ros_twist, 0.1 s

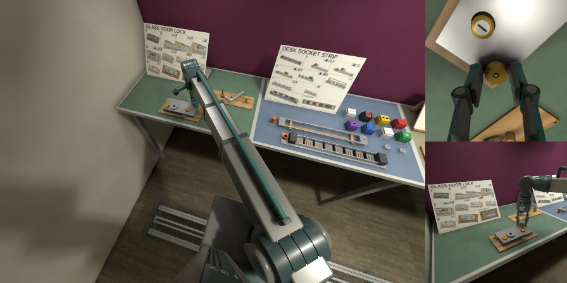R 624 478 939, 0 0 -100, 74 68 0, 31. Camera 19 189 1642, 48 14 -86, 29 -96 0

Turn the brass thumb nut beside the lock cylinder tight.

twist: {linear: {x: 0.000, y: 0.000, z: 0.000}, angular: {x: 0.00, y: 0.00, z: 2.04}}
gripper: {position: 0.031}
